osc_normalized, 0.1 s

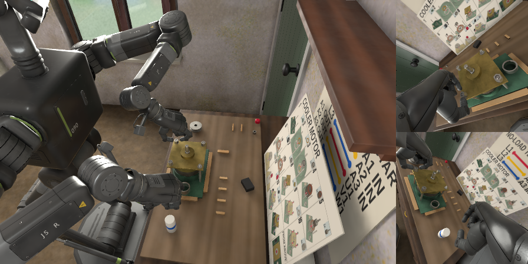R 394 -215 164, 0 0 -100, 82 58 -1, 9, tips 17 30 106, 18 65 108, 6 43 74, -10 40 66, -21 39 59. L 362 54 104, -2 11 -99, -98 -18 0, 10, tips 18 -30 106, 17 -65 108, 6 -44 74, -10 -40 66, -21 -39 60. Base. Camera 546 -530 744, -13 70 -70, 99 15 -3

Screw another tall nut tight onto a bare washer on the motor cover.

[0.000, 0.000, 0.000, 0.000, 0.000, 0.000, 0.81, 0.000, 0.000, 0.000, 0.000, 0.000, 0.000, 0.000, 0.000, 0.000, 0.000, 0.000, 0.000, 0.000, 0.000, 0.000, -0.003, -0.001, 0.000, 0.005, -0.005, 0.253, 0.80, 0.000, 0.000, 0.000, 0.000, 0.000, 0.000, 0.000, 0.000, 0.000, 0.000, 0.000, 0.000, 0.000, 0.000, 0.000, 0.000, 0.000, 0.000]
